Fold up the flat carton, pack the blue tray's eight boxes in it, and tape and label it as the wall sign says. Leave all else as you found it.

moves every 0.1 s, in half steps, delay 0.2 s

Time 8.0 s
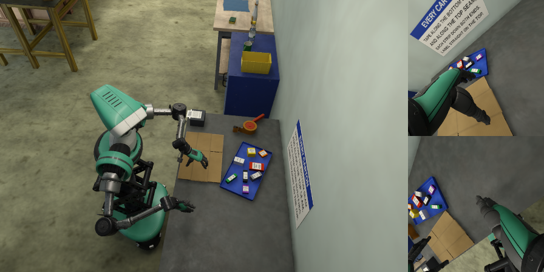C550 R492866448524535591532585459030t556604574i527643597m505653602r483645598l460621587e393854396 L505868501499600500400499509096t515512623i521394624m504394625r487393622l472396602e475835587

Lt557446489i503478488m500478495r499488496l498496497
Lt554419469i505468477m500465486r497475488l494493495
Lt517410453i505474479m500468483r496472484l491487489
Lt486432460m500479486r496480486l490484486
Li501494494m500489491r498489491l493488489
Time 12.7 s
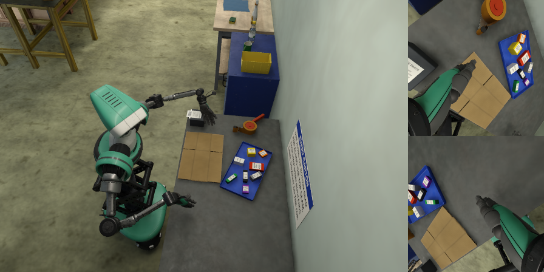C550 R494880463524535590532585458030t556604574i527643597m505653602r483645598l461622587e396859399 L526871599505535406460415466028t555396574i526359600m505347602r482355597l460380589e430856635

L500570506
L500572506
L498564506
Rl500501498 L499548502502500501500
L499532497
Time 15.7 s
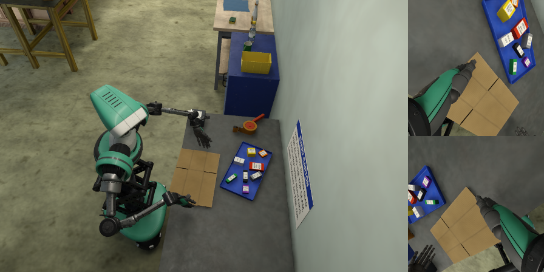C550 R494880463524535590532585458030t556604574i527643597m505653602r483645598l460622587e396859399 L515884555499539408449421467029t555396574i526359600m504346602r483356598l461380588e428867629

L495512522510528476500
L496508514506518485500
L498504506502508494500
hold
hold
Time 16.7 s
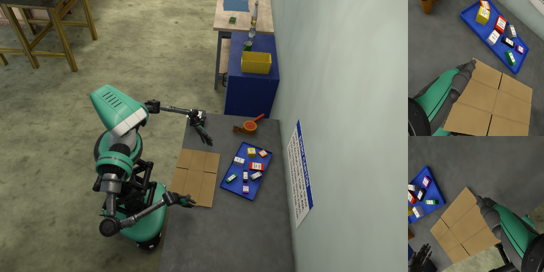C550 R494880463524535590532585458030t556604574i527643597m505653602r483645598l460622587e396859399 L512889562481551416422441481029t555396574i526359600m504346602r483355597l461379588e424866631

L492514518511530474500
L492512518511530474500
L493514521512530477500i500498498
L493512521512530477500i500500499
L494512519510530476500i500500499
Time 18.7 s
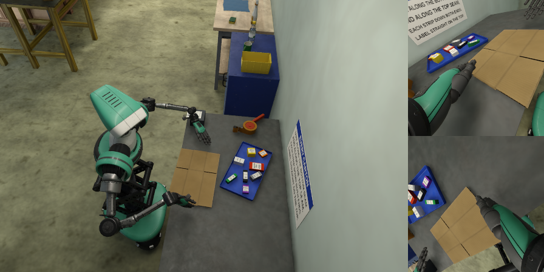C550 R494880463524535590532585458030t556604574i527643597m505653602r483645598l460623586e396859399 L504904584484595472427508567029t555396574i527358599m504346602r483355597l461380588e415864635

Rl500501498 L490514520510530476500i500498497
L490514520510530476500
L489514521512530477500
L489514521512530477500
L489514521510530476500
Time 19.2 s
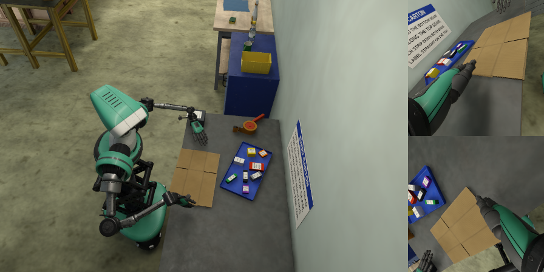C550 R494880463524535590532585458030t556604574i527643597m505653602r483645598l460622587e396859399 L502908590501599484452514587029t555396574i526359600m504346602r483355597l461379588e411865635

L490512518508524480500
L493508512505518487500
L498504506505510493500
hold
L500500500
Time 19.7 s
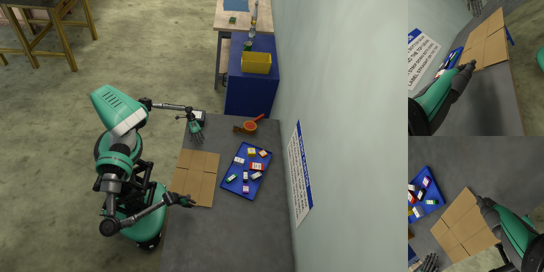C550 R494880463524535590532585458030t556604574i527643597m505653602r483645598l460622587e396859399 L501911594513599489472514595029t555396574i526359600m504346602r483355597l460379588e409865635

hold
R499500502 L500500500
R498506506 L503506499
R495512511500502500500 L507516499500504500500
R493524521500506500500 L512528498500508500500l500501501
R492532529500508500500 L516538498500510500500l500498497
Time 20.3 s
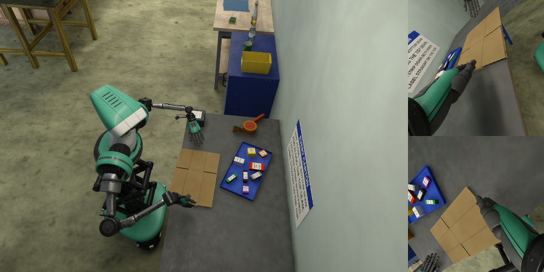C550 R493881463524535590532585458030t556604574i527643597m505653602r483645598l460622587e395860399 L501912594513599490472513595029t555396574i526359600m504346602r483355597l460379588e410866634

R491536533500508500500 L518542499500510500500
R492534529500506500500 L516540498500510500500
R493530521501504498500 L512534496500508500500
R497528512 L508528497
R500522506500502500500 L502520496500502500500
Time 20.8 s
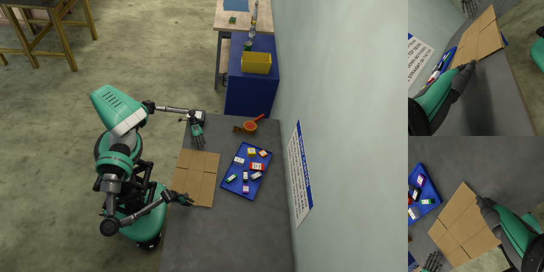C550 R492889470529535589530585456030t556604574i527643597m505653602r483645598l460622587e394864402 L505922594512599489480514597029t555396574i526359600m504346602r483355597l461379588e416870630

R500514506 L498514495i500498497m500499499
R502506510 Lm501499499
R504502512 Li501498497
R504502510 Lm502501501
R502500510 Li502498497m502502501
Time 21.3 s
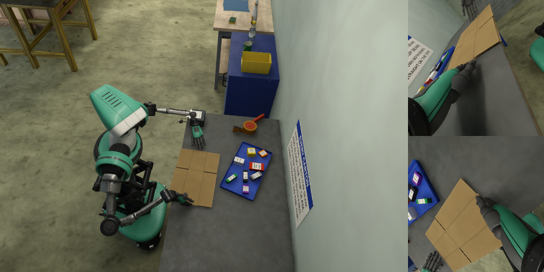C550 R492893472531535588529585456030t556604574i527643597m505655601r482645597l460622587e394866403 L506924594513598486481516597030t555396574i526358599m503345600r483355597l461379588e417871629

Rm499497503 L499506493i502498496
Rr500498502 Li502498496
Rm499496505 Li502498495m502502502
Rm500497504r500497503 Lm503502502
Rm500496505r500496504 Li503497494
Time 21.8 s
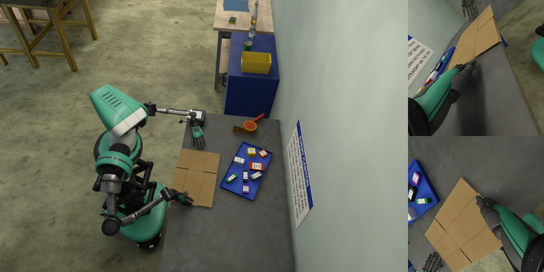C550 R492893473531537588529584455031t556604574i527643597m504656599r482647595l460622587e395867403 L506924594513598486481516597030t555396574i526358599m503346600r483355597l461379588e417871629

Rm500495506 Li503497495m502502502
Rm500494507r500497504 Li503495492m502504505
R501492507r500497504 Li502498497
R501482507m500494507l500501499 Li502497497m502505506
R501470509m500493507r501496505 Li499502505m502503504l500501501
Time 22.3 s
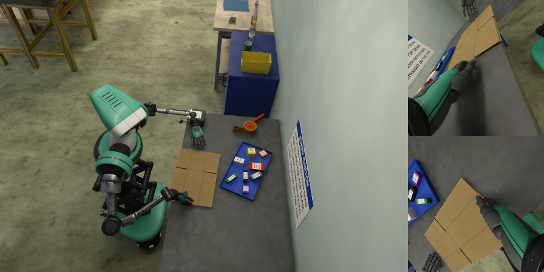C550 R492893473531537588529584454031t556604574i527643597m504655600r482646596l460622586e395867403 L506924594513598486481517597031t555396574i528355592m504346600r483355597l461379588e417872629

R502462510m500493508r501495506l500501498 Li498502505l499498497
R504456510m500493508l499502497 L497508492i498501503
R505454509m500492508 L496508488507500503500i499501502
R507450503506496500500m500492509l499502498 L492508477i500501501m503502502
R512448498506494500500r501495505 L489508465507498503500m503501501
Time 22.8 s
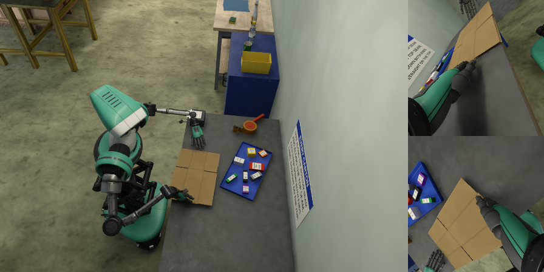C550 R492885474531537587529584454031t556604574i527643597m504655600r482646596l460622586e398865402 L506924593514598485481517597030t555396574i527355595m504347603r483355597l461380588e416872629

R517442485505492498500r501495505l500501498 L483510447509496504500m504500501
R519438475505490498500m500492508 L477512430509494504500m506500500
R523434471507488499500l500499501 L470510416509494504500m507498498
R522434479509486499500 L468510411509496504500m507499499
R522436500509488499500m500490511r500494507 L470510420511498505500m509497497
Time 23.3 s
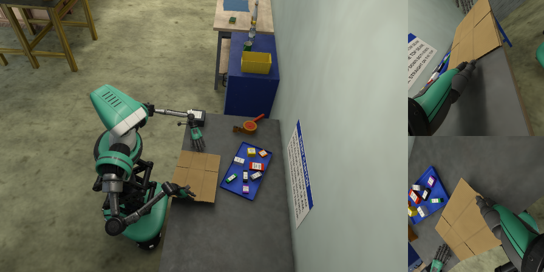C550 R495869468527538588531584455031t556604574i527643597m505656599r483646596l460624584e404861400 L503924582515598485473519595028t555396574i525357597m497350605r483355597l460379588e411873629

R517440527509490499500 L473512435511502505500i503500500m513496497
R514452554511492500500 L478516450510506506500i504500500m517495496
R511464572513492499500r500491510 Lm520492494
R508478586524490499500m500487515 Li505499499m523492493
R507488596538484498500m500483521r500485518 L487520469m525490490
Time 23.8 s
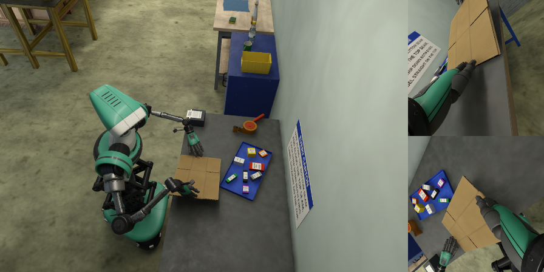C550 R498855470523541588532582453033t556604574i527643597m505660592r483651590l460623585e417858402 L499922574518597484466521592025t555396574i524358598m490355609r479355597l460379588e407874628

R505504606551478497500m499475530r499480525 Li506497497m526490490
R507516618562474498500m499470539r499475534 L489522474i507496496m527489489l500501501
R509502504500500500500m498464546r498470541 L507504505500500500500i508495496m524491489l500498497 B500500500
Rm498463543r498469538 Li509496495m525491488
Rm497466533r498472529 Li509497496m517495489
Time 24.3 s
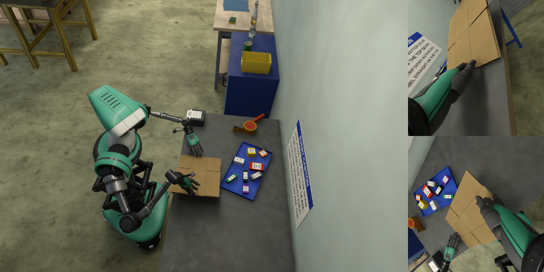C550 R499851474524546586532580449035t556604574i527643597m506663589r484654585l460623585e423856404 L499923573518596480465525590029t555396574i524358599m508345601r482355597l461381589e406875627

Rm497476518r498483514 L499500493i507498497m500501501
Rm497477518r498484513 Li507497495m492504506
R500510530m497479517 L498508495i507496494m485504508
R500516530m497480516r498486512 Lm490503505
R499522528m497481516r498486511 L498510495i508496493m495503504
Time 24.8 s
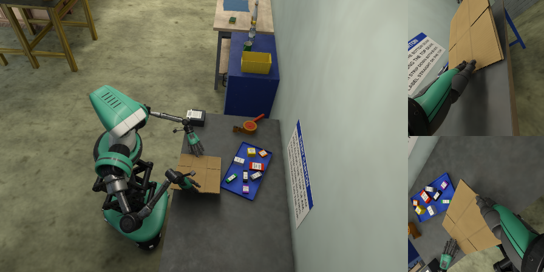C550 R500851472525546585533579448028t556604574i527643597m506650605r483641602l460623585e422856404 L501922573520596481465525590030t555396574i526358599m514345599r483355597l461379588e406875627

R498534525m496481515r498487511 Lm495503503
R499542523m496481515r498487511 Li508496493m494502502
R499538523m496481516r497488510 Li508496492m494501500
R500528526m496481516r497488510 L497508497i509496492m495501500
Rm497481516r498488511 L497508497i509496492
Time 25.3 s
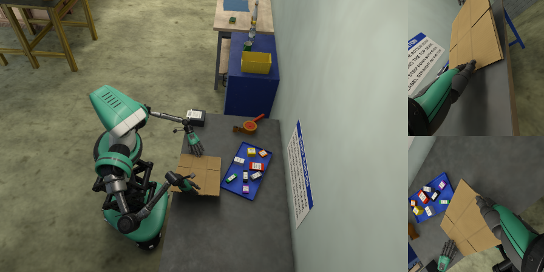C550 R499857471524546585533579448029t556604574i527643597m505652603r482643599l460623585e418857402 L501922573519596481465525590029t555396574i526358599m503347602r483355597l461379588e406875627

Rr499488511 Li509496492m501500500
Rr499488511 Li508497492m503499500
Li508497492
R500510530 Li508498493
R499520523r500489510 Li507495490m503500500
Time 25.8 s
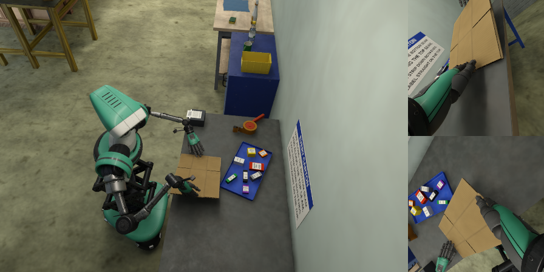C550 R499858471524546586533579448030t556604574i527643597m503653602r481643599l460623585e417858402 L501922573519596482465524590030t555396574i528356595m502347602r483355597l461379588e406875627

R496532516m500481517 L497508497i498500502
R494550508r502490510 Li494502506l500501501
R491560505 L497510497i493504509m506499499l499498497
R490568502r502491509
R490568504m500483515r502492508 L497510497i497502504m507499499
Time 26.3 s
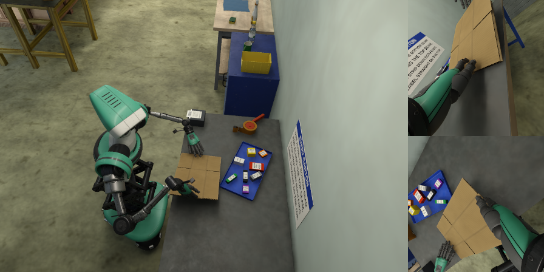C550 R498865469524545586533580450029t556604574i527643597m503652603r481643600l460623585e411859401 L500923573520596482465524591031t555396574i530354593m499347603r483355597l461380589e406875627

R491568505m501483514 Li498502503m508498498
R492568508r502492507 L499510497i498502502
R495570511m501484513r502495504 L499510497i498503503m509499498
R495568513m500486512r502497503 Li500502502m508500500
R496562516m500487511r501498502 L499508497
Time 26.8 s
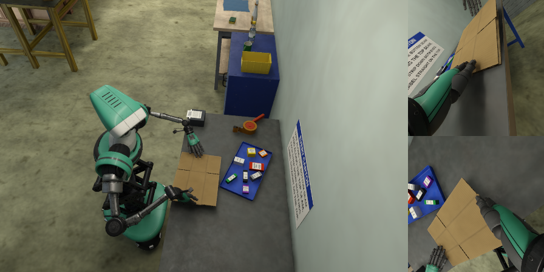C550 R496882466523543587533581452028t556604574i527643597m504649606r482639603l460623585e401861400 L500924573519596481465524591030t555396574i526356596m504346601r483355597l460379588e406875627

R498554516m500488510r501496503 L499508497m503501501
R500540511m500488510r501499501 Li502500500m502501501
R500524506m500489510r501500500 Li503500500m501501501
R498514499m500490509r501499501 L498502499m500501501
R499512493m499492507r500503497 L499498502i504500500m500501502
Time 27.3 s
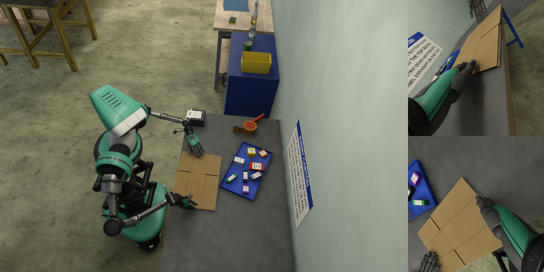C550 R495895466523542588533582453027t556604574i527643597m505648607r483639603l460623585e398864402 L500924573519596482466524591030t555396574i524357597m510346601r483355597l460379588e406875627

R500510496m499495505r499502498 L500490506m499501502
R501510498m498498502 L502482516i504500500m498501502
Rm498499501r498506494 L505482530i502500500m495501501
Rm497502498r497507493 L507490540i499500500
Rm497503497r497508492 L506498537m497500499l500501501
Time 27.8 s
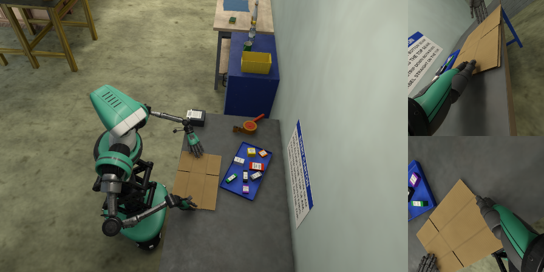C550 R495895464523541588534582453025t556604574i527643597m506644612r484637606l460623585e397863401 L500921576519597483466522591029t555396574i529357597m508347603r483355597l460379588e406873629

Rm497503496r497509491 L504500528m499501500l500498497
Rm497504496r497509490 L503500514m500501500
Rm496505495r496510489 Lm500496495
Rr496510488
Rr496510488
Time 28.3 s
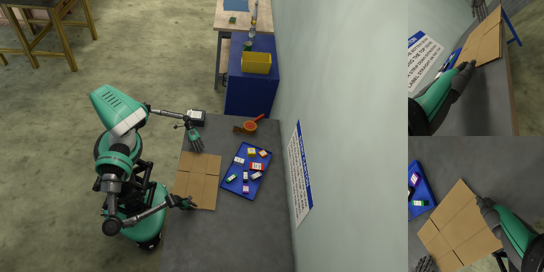C550 R495895465522541589534582454026t556604574i527643597m505646609r484639604l460623585e397864401 L501921582518597483466522591027t555396574i527357597m505353609r483355597l461380588e406872630

Rm497505495r496511486
Rm497506494r495511486 Lm500501500
R500514496r495511485 L503500497
L504500495m500497496
Rm497506493
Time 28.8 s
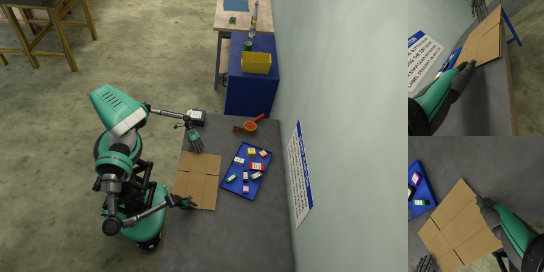C550 R495894465522540589534582454027t556604574i527643597m504649607r484642601l460623585e397864401 L501921582518597483466522591027t555396574i527357597m505352609r483355597l461379588e406872630

Rr494510486 L503500497
Rm497507492r494510485
Rm498508491r494510485
R499514491m498508490r494510484 L504500500
R500512489m498507492r493508486 L508498506503502503500
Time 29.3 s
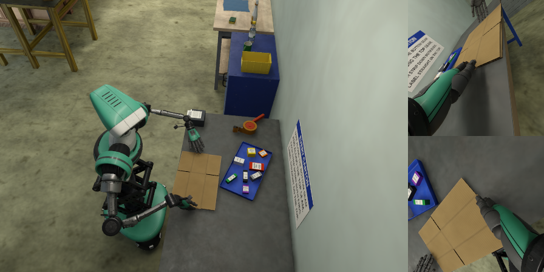C550 R495894465522540589535582455028t556604574i527643597m504650605r484645598l460623585e397864401 L501921582518597483466522591028t555396574i527357597m505350607r483355597l461379588e407872629

R498510488507502505500m497504494r493508486 L516496513505506504500
R497506486508508506500m497502497 L522496520507510503500
R496506488511510505500m497505493r493506488 L523498523507512503500
R496506490511512505500m497506492r493505488 L522496524509512504500l500501501
R495508491510508506500r493505489 L516502518507508503500l499498497
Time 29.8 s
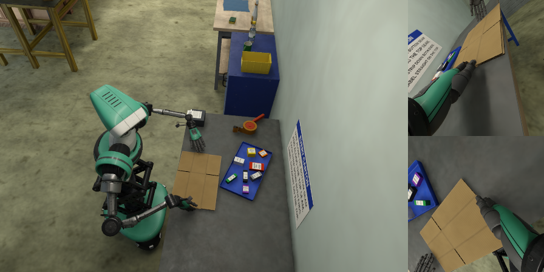C550 R495894464525538589533583455030t556604574i527643597m504654602r483649593l460623585e395863401 L504921585516598486470518594028t555396574i527357597m505350607r483355597l461379588e413871630

Rr493503491 L511510509504504502500
R495512496505502504500m497502496r493501494 L504516502502502501500
Rm496502497 L503514499
Rm496502497r493501498 L501510498
Rm496502498r494501500 Lm500497496
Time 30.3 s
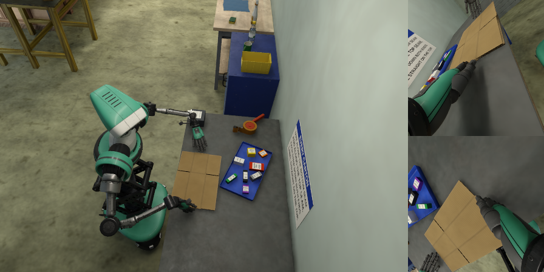C550 R495893463528535589531585457031t556604574i527643597m506655599r482649587l460623585e394863401 L507923589513599489475514596028t555396574i527357597m505350606r483355597l460379588e417871629

Rm495502497r494500501 Lm500497496
Rr495500501 Lm500497495
Rm496501498r495500502 Lm500497495l500498497
Rm496502498r495499502 Lm500497495
Rr495499502 Lm500497494
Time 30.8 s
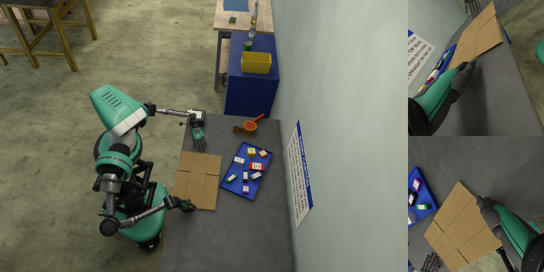C550 R495893463528536589531585456031t556604574i527643597m504655599r481649590l460623585e394862400 L507923589513598489475514596029t555396574i527357597m504348604r483355597l460379588e417872629

R498512504r495499502 Lm500497494
R501510509m497500499r495499503 Lm500497494
R501510513r495498503 Lm500498494
R500512515m498499501r495498503 Lm500497493
R499510517m498500500r496496505 Lm500499497
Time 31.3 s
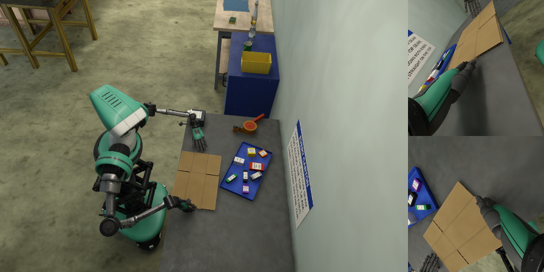C550 R495893463528537589530584455031t556604574i527643597m503656598r481650591l460623585e395863401 L507924589513599489475514596030t555396574i527357597m504346602r483355597l461379588e417872629

R499510517m498498503 L500500500m500501502
R502500496500500500500m498499502r497495506 Lm500500502
Rm498496505r498496505 Lm500502504
Rm498497504r501496504 Lm500501502
Rm502498502r504499501 L500500500
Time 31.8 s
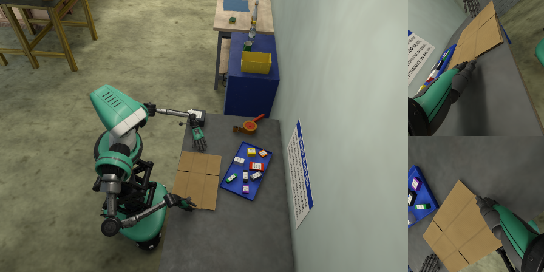C550 R496893464529540587530583453031t556604574i527643597m502656599r478646596l460623585e396863401 L507924589513599489475514596030t555396574i527357597m504345600r483355597l461379588e416871629

Rr504501499
hold
hold
R501500503 L501502498
R501500507
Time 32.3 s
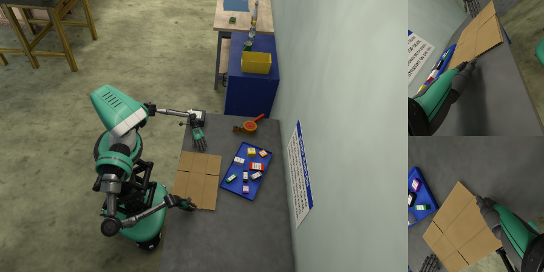C550 R496893464528538588530584455030t556604574i527643597m504653602r482645597l460623585e395863401 L507924589513599489475514596030t555396574i527357597m504347602r483355597l461379588e417871629

R501500509 L499504497
R502498512 L500504496
R502498512 L500504496
R502498510 L500504496
R501500507
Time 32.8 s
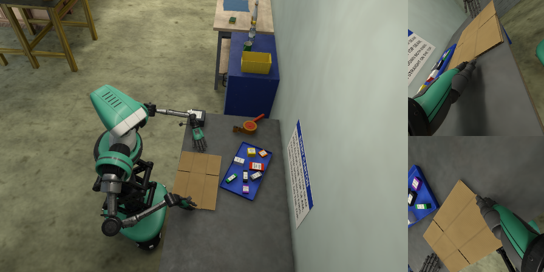C550 R496893466528538588530584455030t556604574i527643597m504653602r482645597l460623585e396864402 L507924589513598489475515596030t555396574i527357597m504346602r483355597l461379588e417872629

Lm501500500
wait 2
Rm501499502
hold
Ll500501501
Rm500500499
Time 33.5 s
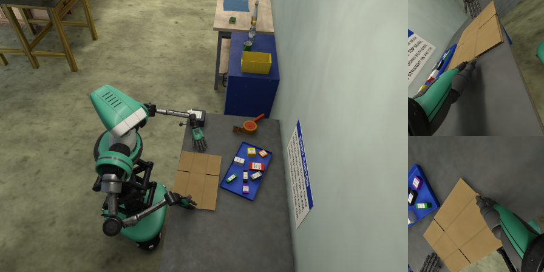C550 R496893467528538588530584454030t556604574i527643597m504654601r482645597l460623585e397865402 L507924588514598488475515596030t555396574i527357597m504347602r483355597l461379588e416872628

R501500503m500499501 Ll499498497
R502500505m500500499 Lm502500499
R501500507m500498502 Ll499496495
R501500507m500497503
R501500507 Lm502501501
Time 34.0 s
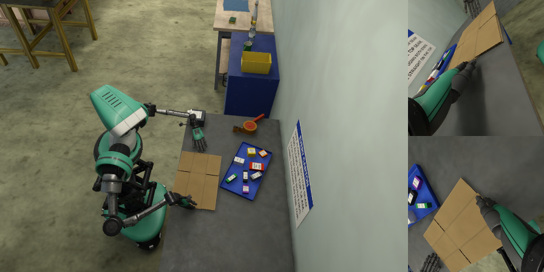C550 R496893467529538588529584454031t556604574i527643597m504655600r482646596l460623585e397865402 L507924588514598488475515596029t555396574i527357597m504347602r483355597l460380589e416872628

Lm502500500
hold
Rm500496505
Rr501498502
hold
Rm500495506r501497503
R500496506m501494507
